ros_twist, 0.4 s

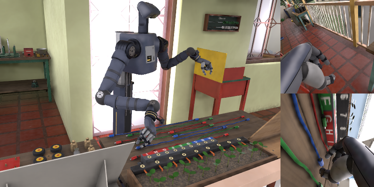R 410 -537 24, -31 -66 -68, 87 -49 7, 15, tips 15 26 124, 15 67 125, 6 44 75, -10 40 66, -21 39 59. L 418 414 214, 36 -15 -92, -74 -65 -18, 15, tips 15 -26 124, 15 -67 125, 6 -43 75, -10 -40 66, -21 -39 60. Base. Camera 919 -1349 611, -51 80 -32, 83 55 4

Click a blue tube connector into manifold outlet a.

right_twist: {linear: {x: 0.000, y: 0.001, z: -0.046}, angular: {x: 0.00, y: -0.01, z: 0.02}}
right_gripper: {position: 0.015}
right_thumb: {thumb_x: 0.000, thumb_y: 0.000, thumb_z: 0.000}
right_index: {index_x: 0.000, index_y: 0.000, index_z: 0.000}
right_middle: {middle_x: 0.000, middle_y: 0.000, middle_z: 0.000}
right_ring: {ring_x: 0.000, ring_y: 0.000, ring_z: 0.000}
right_little: {little_x: 0.000, little_y: 0.000, little_z: 0.000}
left_twist: {linear: {x: -0.001, y: 0.000, z: -0.001}, angular: {x: 0.00, y: 0.00, z: 0.00}}
left_gripper: {position: 0.015}
left_thumb: {thumb_x: 0.000, thumb_y: 0.000, thumb_z: 0.000}
left_index: {index_x: 0.000, index_y: 0.000, index_z: 0.000}
left_middle: {middle_x: 0.000, middle_y: 0.000, middle_z: 0.000}
left_ring: {ring_x: 0.000, ring_y: 0.000, ring_z: 0.000}
left_little: {little_x: 0.000, little_y: 0.000, little_z: 0.000}
cmd_vel: {linear: {x: 0.000, y: 0.000}, angular: {z: 0.000}}
